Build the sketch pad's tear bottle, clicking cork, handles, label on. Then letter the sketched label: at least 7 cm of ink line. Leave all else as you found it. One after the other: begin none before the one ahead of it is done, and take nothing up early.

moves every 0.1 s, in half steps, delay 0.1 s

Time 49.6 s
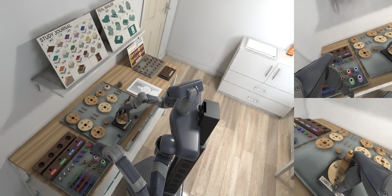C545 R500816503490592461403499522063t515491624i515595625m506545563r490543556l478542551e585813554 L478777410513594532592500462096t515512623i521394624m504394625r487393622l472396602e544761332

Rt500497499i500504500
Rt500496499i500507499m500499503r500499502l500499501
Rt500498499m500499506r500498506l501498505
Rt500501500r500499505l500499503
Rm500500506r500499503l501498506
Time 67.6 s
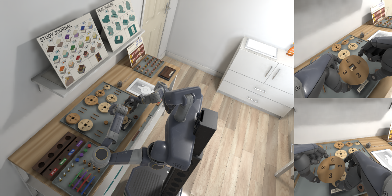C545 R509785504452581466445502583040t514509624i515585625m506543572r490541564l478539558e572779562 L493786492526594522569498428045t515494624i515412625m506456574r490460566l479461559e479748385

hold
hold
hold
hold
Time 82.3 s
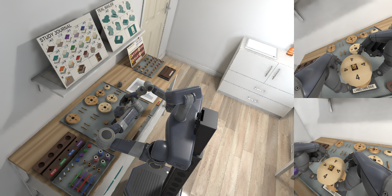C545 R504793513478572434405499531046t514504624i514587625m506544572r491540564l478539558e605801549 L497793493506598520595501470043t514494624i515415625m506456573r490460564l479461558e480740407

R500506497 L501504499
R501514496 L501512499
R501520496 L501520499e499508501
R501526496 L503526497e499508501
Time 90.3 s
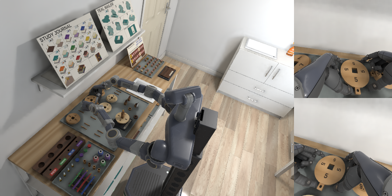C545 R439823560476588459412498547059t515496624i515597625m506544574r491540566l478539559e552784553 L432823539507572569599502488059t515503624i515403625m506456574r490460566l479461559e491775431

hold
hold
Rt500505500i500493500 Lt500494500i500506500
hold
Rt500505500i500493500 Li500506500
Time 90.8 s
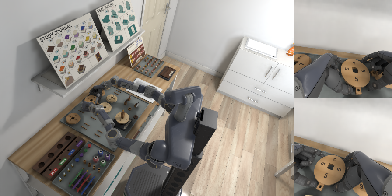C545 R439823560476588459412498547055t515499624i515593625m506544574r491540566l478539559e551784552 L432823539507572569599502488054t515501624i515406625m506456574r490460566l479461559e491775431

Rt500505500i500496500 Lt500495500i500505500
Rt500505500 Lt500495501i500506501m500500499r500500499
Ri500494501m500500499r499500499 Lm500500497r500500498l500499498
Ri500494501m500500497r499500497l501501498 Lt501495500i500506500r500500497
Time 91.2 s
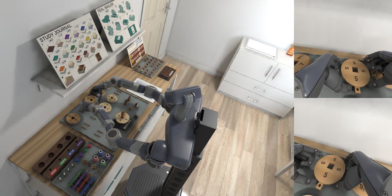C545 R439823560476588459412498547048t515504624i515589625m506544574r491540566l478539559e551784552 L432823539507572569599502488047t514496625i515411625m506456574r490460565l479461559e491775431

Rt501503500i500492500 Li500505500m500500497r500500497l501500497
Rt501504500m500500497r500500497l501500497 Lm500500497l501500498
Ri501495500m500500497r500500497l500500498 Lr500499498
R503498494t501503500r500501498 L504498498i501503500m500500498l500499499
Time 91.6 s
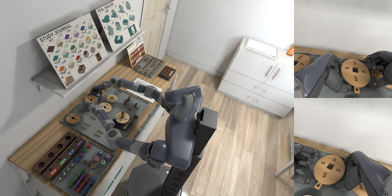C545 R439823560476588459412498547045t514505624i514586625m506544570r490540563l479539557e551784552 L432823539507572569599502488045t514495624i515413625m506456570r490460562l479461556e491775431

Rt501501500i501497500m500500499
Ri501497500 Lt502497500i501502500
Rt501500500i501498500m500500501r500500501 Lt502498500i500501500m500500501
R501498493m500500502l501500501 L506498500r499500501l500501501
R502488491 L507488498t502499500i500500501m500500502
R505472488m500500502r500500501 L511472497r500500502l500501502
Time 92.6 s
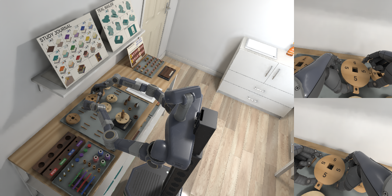C545 R443815557476588460412497547046t514504625i515587625m506544571r490541563l479540557e556782556 L436816536507572569599502489046t514495624i515412625m506456571r490459563l478461557e486771424

R573438442500496500500t501504500i501495501m500500499r500500499l500500499 L578436449500498500500m500500498r500500498l500499498
R576440442m500500498r500500498e552492520 L579438448500498500500e483480441
R575440441499496499500i501495500m500500497l500500498e548486519 L579438448500498500500e487474448
R575438441499494499500r500500498e543484515 L579438448e489474455
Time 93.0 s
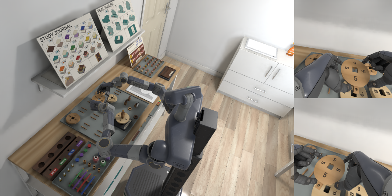C545 R458802547476588460411497546045t514505625i515587626m506544571r490541563l478540557e569781561 L452802525505572569600502491045t514495625i515412625m506456569r490459561l479460555e480767408

R575438441t502503500e540484512 L579438448500498500500e489474461
R575438441499496499500e536484511 L581440446e494472468
R577442441499496499500e535484509 L581442446500498500500e496472472
R579450439500494500500e536486508 L583450446e497474479
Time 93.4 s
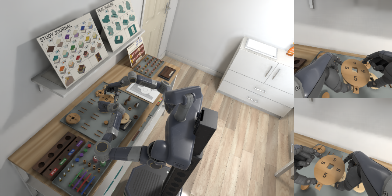C545 R474789535477588459410497544045t514505624i515586625m506544569r490541561l478540555e579778564 L468790513503572569600502493045t514495625i515412625m506456569r490459561l478460555e478761399

R581462436e534490504 L585460444500498500500e496480483
R586476434499496499500e541498502 L587474441e499486489
R584488436499494499500e540504498 L587488441501498499500e500490494
R579502439e539510495 L582502445501498499500e500496503
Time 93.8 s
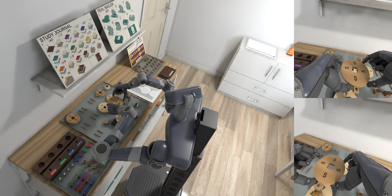C545 R491781523478588459409497542045t514505624i515586625m506544569r490541561l478540555e588776565 L486781501502572569600503495045t514495625i515412625m506456569r490459561l478460555e478756395

R562512448e535516494 L566512457500498500500e500504508
R537524468499496499500e525522490 L538524475e500510508
R515524484 L516526491
R502514491 L504514498
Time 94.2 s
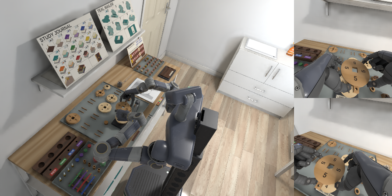C545 R504783513479588458408497540045t514505624i515587625m506544569r490541561l478540555e596779563 L499784492500572570600503497045t514495625i514412625m506456569r490459561l478460555e478756396

R501504493
hold
hold
R504514493 L503512500
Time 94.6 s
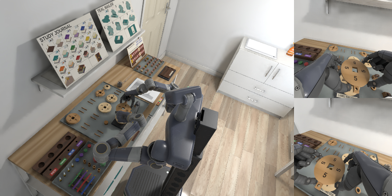C545 R504785513479588458408497540045t514505624i514587625m506544569r490541561l478540555e596781562 L500786491501572569600502497045t514494625i514412625m506456569r490459561l478460555e478757396

R504528493499500499500 L503526500
R503532494 L503532500
R503530494 L501530501500502500500
R501518493 L501518501e500506497
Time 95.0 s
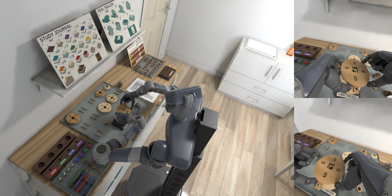C545 R505790513480588458408498540045t514505624i514587625m506544569r490541561l478540555e598784561 L500790491501572569600502497045t514494625i514412625m506456569r490459561l478460555e478760396

Lt501497500m500500499
hold
hold
R503506494 L501506501501500499500
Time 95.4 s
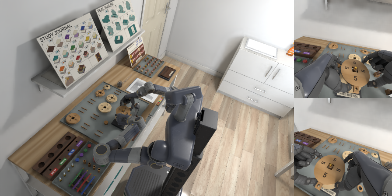C545 R505793513480588458408498540045t514505624i514587625m506544569r490541561l478540555e599786560 L500793491501572569600502496045t514495624i514412625m506456568r490459561l478460555e478761395

R503512494 L501514501
R501518493 L503518500
R501522493e510510492 L503520500
R501532493 L501532501
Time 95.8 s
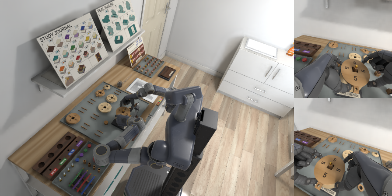C545 R505796513480588458408498540045t514505624i514587625m506544569r490541561l478540555e600788559 L500796491502572569600501496045t514495624i514412625m506456568r490459561l478460555e478763395

R501542496 L501542501e504520501
R501544496 L501544501e503518500
R501540493 L501540501e503520497
R501530493 L503532500e503518497
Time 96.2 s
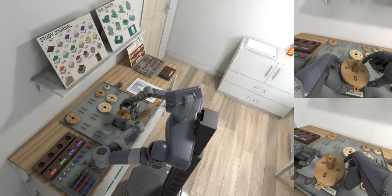C545 R505804513480588457408498540045t514505624i514587625m506544569r490541561l478540555e604793555 L500805491502572569600501496045t514495624i514412625m506456568r490459561l478460555e479767395

R501522493 L503520500
L501510501
hold
R501500496
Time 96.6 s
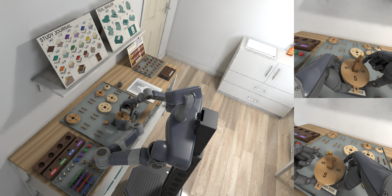C545 R505808513480588458408498540045t514505624i514587625m506544569r490541561l478540555e606796552 L500809491502572569600501496045t514495624i514412625m506456568r490459561l478460555e479769394

hold
Rt502502500i500496500m500500499 Lt501497500i501504500
Rt501501500i500499500m500500499 Lt500499500i500501500
Rt500499500i500501500m500500501 Lt500501500i500499500
Rt500498500i501503500m500500501 Lt500502500i500498500
Rt500496500i500503500 Lt500504500i500497500
Rt500495500i500504500 Lt500505500i500496500
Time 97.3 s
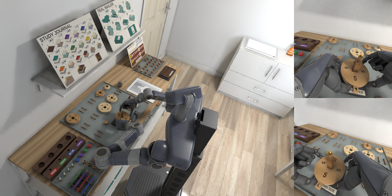C545 R505809513480588457408498540047t514504624i514588625m506543569r490541561l478540555e606796552 L500809492502572569600501496047t513496624i514410625m506456568r490459561l478460555e479769394

Rt501495500i501506500m500500502r500500502l500500502
Rt501498500m500500503
Ri501502500m500500504 Lt501501500m500500501r500500501
Rr500500502l501500502 Li501500500m500500503r500500502l500500502
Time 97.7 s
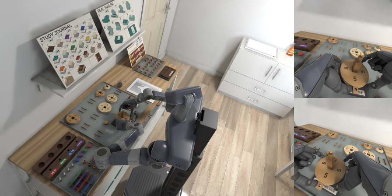C545 R505809512480588457408498540055t514499624i515595625m506543571r490541562l478539557e606796552 L500809492502572569600501496054t513500624i514406625m506456568r490459561l478460555e479769395

Rm500500502r500500502 Li501499500m500500504
Rr500500502 Lt501500500m500500504r500500502
Rr500500502l500500501 Lm500500503r500500502l500500502
Lm500500502
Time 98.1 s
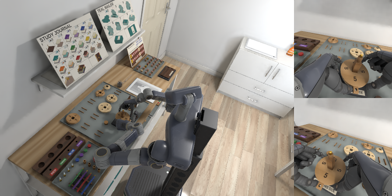C545 R505809512480588457408498540055t515499624i515595625m506543574r490541565l479539559e606796552 L500809492502572569600501496054t514500624i515406625m506456572r490459563l478460557e479769395

Lr500500502
Ll501501501
Ll501501501
L500500497
R501500499 L499500499
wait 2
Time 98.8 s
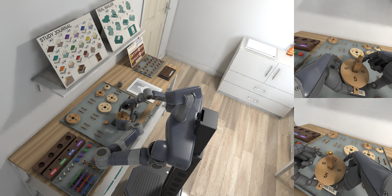C545 R505809513480588457408498540055t515499624i515595625m506543574r490541566l478539559e606796552 L500809492502572569600501496054t515500624i515406625m506457574r490459566l479461559e479769394

hold
R501480499t500492500i500507500 L503482497t500509500i500492500
R501460499t500491499i500509499 L503460497t500510499i500491499
R501436496 L501434499e493462502
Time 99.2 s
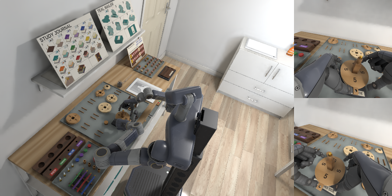C545 R505806513480588457408498540061t515495624i515599625m506543574r490541566l478539559e606796553 L500806492502572569600501496061t514505625i515401625m506457574r490459566l479461559e479769394

R500416497 L500416500e492448503
R497408500 L497408503e496450507
R489414506 L489414509499502501500e496456502
R465440525500498500500 L466440529496508502500e499468499
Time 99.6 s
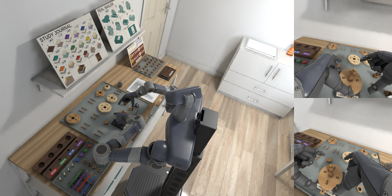C545 R504788513480588458408498540068t515490623i515603624m506543574r490541566l478539559e598785561 L499788493502572569600501496068t515510623i515397624m506457574r490459566l479461559e478760395

R443470543500496500500 L443470548494512500500e498482496
R429490552500494500500 L427490561494512500500e499494504
R425500556500494500500 L421498564495514503500e499500510
R428510553501496501500 L425510562495514503500e500502521
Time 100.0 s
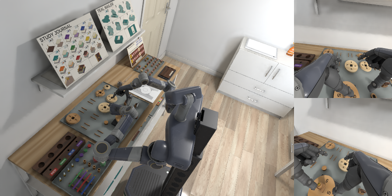C545 R491782523482588457407499536068t515490623i515604624m506543574r490541566l478539559e589777564 L486783504507575565599502487069t515510623i515396624m506457574r490459566l479461559e478755396

R433520550501496501500 L431520556494512500500e501506525
R442538544501496501500 L439536550496512502500e503518527
R450554538 L447554544496510502500e505528531
R458570532501498501500 L457574536496508502500e506538529
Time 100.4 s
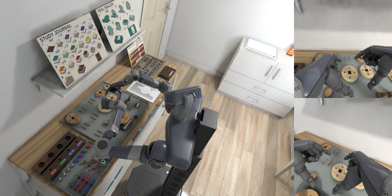C545 R477789534483588456406499533068t515490623i515604624m506543574r490541566l478539559e580778564 L472788516513578561597502478069t515510623i515396624m506457574r490459566l479461559e478756401

R463582526 L462586530497506503500e507544528
R467586524501498501500 L466590526497506503500e507540525
R471578520 L471582523497506500500
R480560514 L480564517499504501500
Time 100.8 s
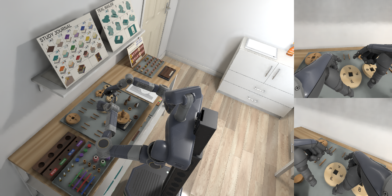C545 R468807541484588456405498531068t515490623i515604624m506543574r490541566l478539559e577785561 L463806523515580558596502472069t515510623i515396624m506457574r490459566l479461559e479764407

R488538508500500500500 L488542511499502501500
R495516503 L495520503
R500502500
hold
